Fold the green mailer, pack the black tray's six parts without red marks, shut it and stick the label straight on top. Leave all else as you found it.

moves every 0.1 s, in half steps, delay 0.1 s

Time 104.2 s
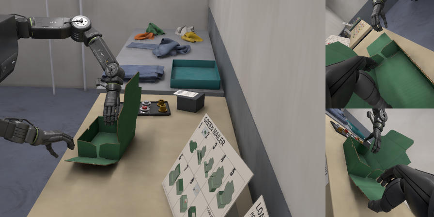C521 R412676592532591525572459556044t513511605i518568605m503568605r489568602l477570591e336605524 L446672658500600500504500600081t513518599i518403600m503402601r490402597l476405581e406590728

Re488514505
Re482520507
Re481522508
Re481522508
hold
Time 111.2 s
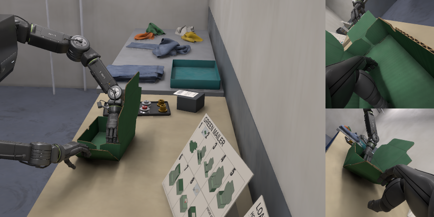C521 R427680586527587540549451572056t513505605i518574605m503573605r489572603l477577591e335637541 L448697659501600498504502600081t513519599i518403600m503402601r490402597l476405581e404611721

R510436578476494515500m500506500r500507499 Lm500508503
R512442586476494515500m500504500
R515448592476492515500
R517456611476488515500m501502500
R521464624475484513500
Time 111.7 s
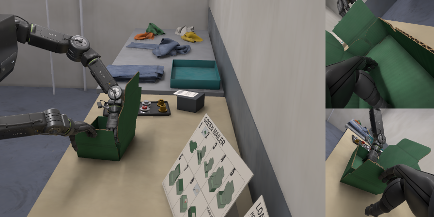C521 R430669603515595526549470582066t513500605i518579605m503580605r489579602l477579590e350629536 L448697659501600498504502600081t513519599i518403600m503402601r490402597l476405581e404612721

R524484618476480512500
R524504600479478510500
R522528579482478507500m500499500 Lt500497501
R517544564484478506500
R513558547485480504500i500505500
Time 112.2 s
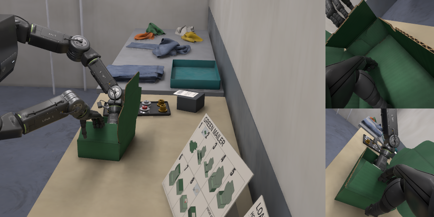C521 R434671622505599513538486592064t513500605i517575606m504580605r489579602l477579590e367637549 L448698659501600498504502600081t513519599i518403600m503402601r490402597l476405581e404611721

R510566531487480506500i500506499
R507568512490484506500i500506499
R506566498493486511500
R504560486500490516500i500499500
R500554479504494523500 Lt501497501m500509503
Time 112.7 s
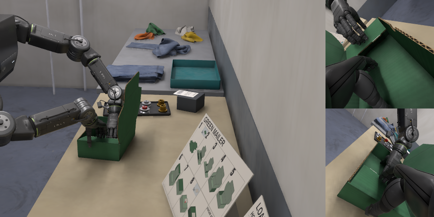C521 R435683625498600507527494596067t513500605i517581605m504579605r489579602l477579590e372640556 L448698659501600498504502600081t513519599i518403600m503402601r490402597l476405581e404611721

R501550476505494527500m499500501
R499546477505494527500
R500532484504496520500m499498501
Rr500499501
Rm500497500r500498501
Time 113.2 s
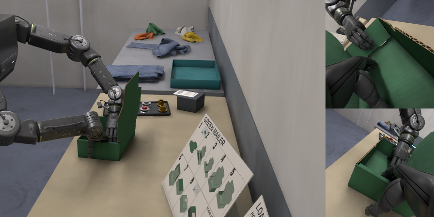C521 R435691621482598510525494597067t513500605i517579605m503580606r489580602l477579590e375641559 L448698659501600498504502600081t513518599i518403600m503402600r490402597l476405581e404611721

hold
Lm500510503
Rr500498500
Rt502512500i500487501m501501500r500501500l497499501 Lt500497501
Rt503525500i501488501l497489503
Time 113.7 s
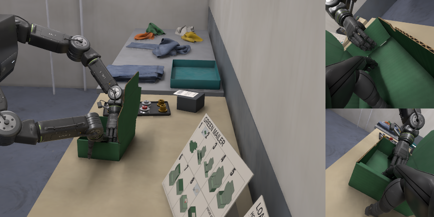C521 R435691621482598510525494597063t513502605i517577605m503579605r489580602l476579590e375641559 L448698659501600498504502600081t513518599i518403600m503402600r490402597l476405581e404611721

Rt502525500i502486500m500498500r500498500l498487504
Rt502521499i503486499m500488500r500486500l498487503
Rt502516498i503486498m499490501r498487501l499487502
Rt501510499i502486498m499486498r498486499l500487501 Lm500511504
Rt501513497i500486497m500486497r499486498l501487500
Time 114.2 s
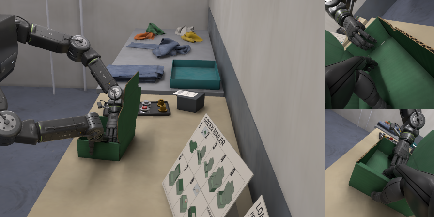C521 R435692621482598510525495597022t516529605i522560605m503568606r488566603l473563595e375641559 L448698659501600498504502600081t513518599i518403600m504402600r490402597l476405581e404611721

Rt501519493i498487496m501487496r501487497l501487500
Rt501521492m501487495r501487496l501487499
Rt500524492m501488495r501487496l503488499
Rt500526490m500488494r501488495 Lt500498502
Rt499526489i499494498m500489493r502488495l503492499 Lm499511504
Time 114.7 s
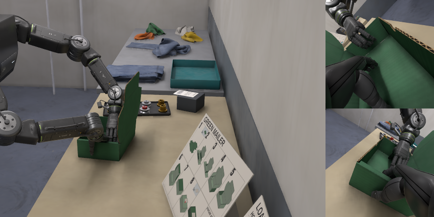C521 R435692620481598510524495597005t515532605i520550602m504551600r488551599l473552594e375641559 L448698659501600498504502600081t513519599i518403600m503402600r490402597l476405581e404611721

hold
Lt500497501
Rt496508496i499495498r502489494
Rt496510494i499493497
Rt495511494i498492497l503495499
R502498499t496518491i498492496l503494499 Lm500511503
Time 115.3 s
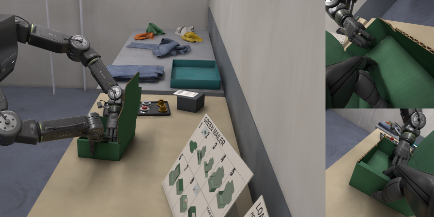C521 R435692621481598510524495597006t514529605i520547601m503548598r489548597l473550594e375641560 L448698659500600498504502600081t512518599i518403600m503402601r490402597l476405581e404611721

R502498499t497524489m501493496l504493498
Rt498526488m501493495l504493498
hold
Lt501498501
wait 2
R500506497
R500516497
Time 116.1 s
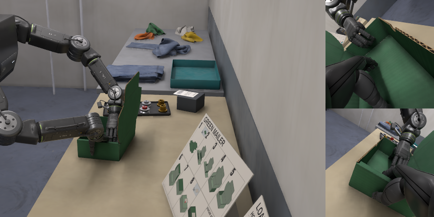C521 R435692621481598510524495597005t513529604i520546600m504547597r489547597l473548594e375641560 L448698659501600498504502600081t513519599i518403600m503402600r490402597l476405581e404611721

R500524497
R500528497 Lt501498500
R500532497 Lm501511504
R500532494
R500530494
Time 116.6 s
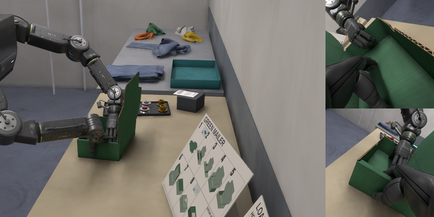C521 R435693621482598510524494597005t512528604i520545600m504546595r490546595l474547594e375642561 L447698659501600498504502600081t512518599i518403600m502401601r490402597l476405581e404612720

Lm502512504
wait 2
L504502499500500500500t503500501
hold
Lm503513503
hold
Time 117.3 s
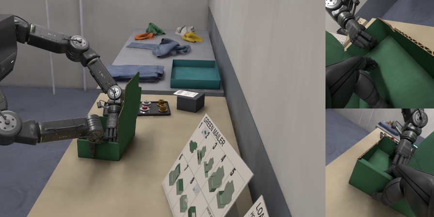C521 R435694621483598510523494597005t512528604i520545600m504546595r490546595l475547594e375642561 L448697659501600497504503600081t513519599i518403600m504406602r490402597l476405581e404612721

Lm501509501
L502502499500500500500t501499500m500507501
Lm500505501
Lm500503501
Lm500501500
L502502499500500500500m499500500
Lt500500501m499499500
Lt499500500m499497500
Lm499496499
Rt499523491i499495498m500495498r501495498l501496499 Lt499500499i500499499m499495498r500499500l500499499
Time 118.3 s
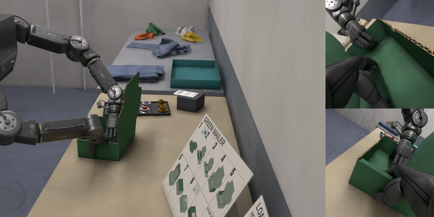C521 R435694621483598510523494597005t512528604i520545600m504546595r490546595l475547593e375642561 L448697659502600497504503600081t513518599i518403600m504407602r490402597l476405581e404612721

R498514494t499510497i500498499m500498499r500497499l501498500 Lt501505498i500496497m500493496r500496498l500496497
R498500494t500499500i500501500m500501500r499500500l500501500 Lt500506497
R498490494t500499500r500501500l500502500 Lt501505497m500496498r500497498
R498478494t500499500i500502501m500502501r500502500l499504500 L500496500501500502500t500503498
R496448498t500499500m500502501r500502500l499504500 L496474501507500502500t498501499
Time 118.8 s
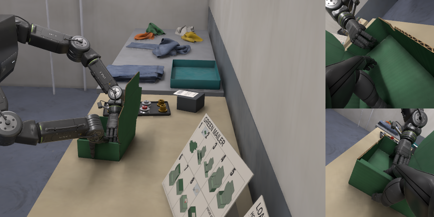C521 R435693621482598510524495597009t512526605i520546600m504547595r489548596l475549594e375641560 L448698659501600497504503600081t514524596i518399597m503399598r490398595l476402578e404612721

R496414501t500494499i501507502m500507503r500506502l501505499e511470473 L491444505507500502500
R490390503t501485499i500516504m500515506r500514504l502510499e516452460 L491416505t499498500
R483378504t501482499i499522504m499519507r500520505l502516499e518442453 L493396504t500498501
R482374500502504499500t500482500i499525503m499523506r500518504l501522498e512434446 L490384503t501498501
R484374493503512495500t500486500i498517501m499518502r500517502l500520497e502438446 L484376506
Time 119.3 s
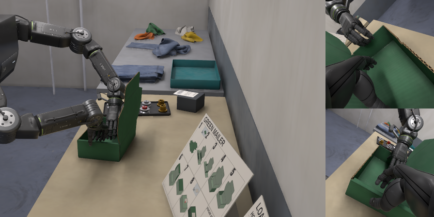C521 R434675621482598510525495597043t513510604i520566605m504565603r489566601l477564593e377632551 L448684660501600500504500600081t512523596i518399597m503399598r490398595l476402577e406597726

R490380485507522489500i498510500m500513501l500512497e489446447 L477378525498494501500
R495386478508530485500i498502500m500505501 L470386549496486501500
R501392476509536482500m500500501r500502500 L469404578492478499500
R502394475509538482500 L470420601487470500500
R505398475507538481500 L472432615487466500500
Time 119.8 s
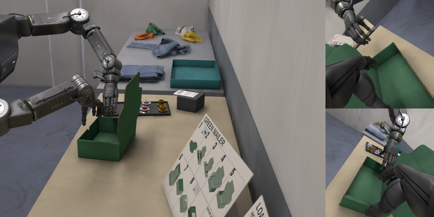C521 R433651617494599516541488590068t513499604i518579606m503580605r489579602l477580590e372622540 L443661668502600498496503600081t513522596i518399597m503399598r490398595l476402577e400579742

R505398475507538481500 L474438621486464499500
R504398473507538481500 L474440621486464499500
R504398473509538479500 L474440618486464499500e391500607
R505398472509538479500 L478454589490472501500e414508578
R504400473509538479500 L485474554
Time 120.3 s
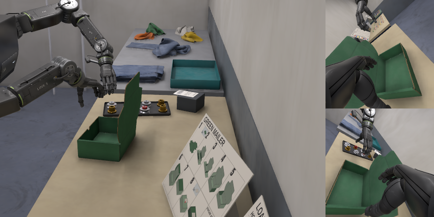C521 R436630612512597520562476575067t513499604i517579606m503579605r489579602l477580590e366612533 L438648691505599488471513595081t513522597i518399597m503399598r490398595l476402577e380575764

R503424479506528485500
hold
R500484494502506496500
hold
hold
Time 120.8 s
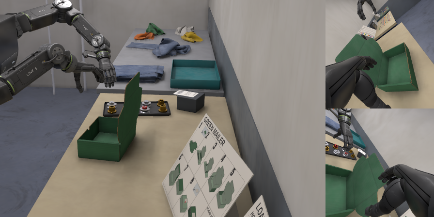C521 R437618609523595521570469564067t513499604i517579606m503579605r489579602l477580590e365608530 L438646696505599487466514593081t513522597i518399597m503399598r490398595l476402577e377575766

hold
hold
hold
R497500500
R496500498
hold
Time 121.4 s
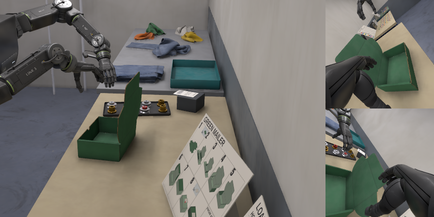C521 R437618609523595521570469564067t513499604i517579606m503579605r489579602l477580590e364608530 L437646696505599487466514593081t513522597i518399597m503399598r490398595l476402577e377575766

hold
hold
hold
R497496500 L498496501
R497486500e501486502 L497486500e502490499
R497470500e501470502 L497470500e502474499
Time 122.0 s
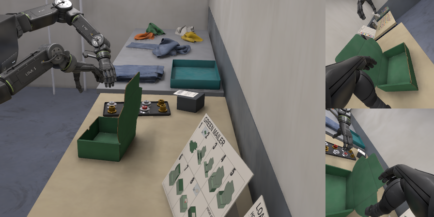C521 R436618608523595521570469564067t513499604i517579606m503579605r489579602l477580590e364608530 L438646696505599487467514593081t513522597i518399597m503399598r490398595l476402577e377575766

R497458500e501458502 L497458500e503460500
R497460500e501460502 L497460500e502462499
R497472500e503474503 L497472500e503474497
Re503490503
R498494501
